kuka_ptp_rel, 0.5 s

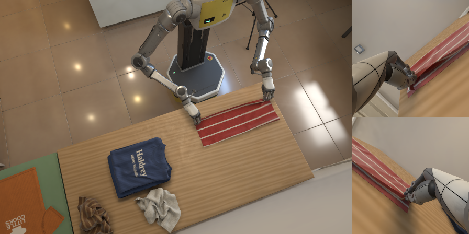R joints 4 50 -37 102 -30 -28 81, 613 -329 834, 52 4 -85, 85 10 52, 0, tips 18 45 135, 27 53 135, 7 52 136, -11 51 132. L joints 12 30 -39 100 -18 -33 53, 654 164 833, 51 -13 -85, -82 25 -52, 0, tips 18 -47 133, 27 -52 135, 7 -55 136, -11 -52 132. Torso joints 772. Base. Camera 1038 -688 2459, -30 14 -94, 41 91 0

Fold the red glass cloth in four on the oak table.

R: PTP_REL {A1 -0.15, A2 -0.09, A3 0.19, A4 0.23, A5 -0.45, A6 -0.21, A7 -0.18}
R: SET_thumb({thumb_x -0.2, thumb_y -1.1, thumb_z 0.6})
R: SET_index({index_x 0.3, index_y 1.4, index_z 0.6})
R: SET_middle({middle_x 0.1, middle_y 1.3, middle_z 0.5})
L: PTP_REL {A1 -0.19, A2 -0.38, A3 0.23, A4 -0.12, A5 -0.67, A6 -0.04, A7 -0.03}
L: SET_thumb({thumb_x 0.0, thumb_y 1.8, thumb_z 0.1})
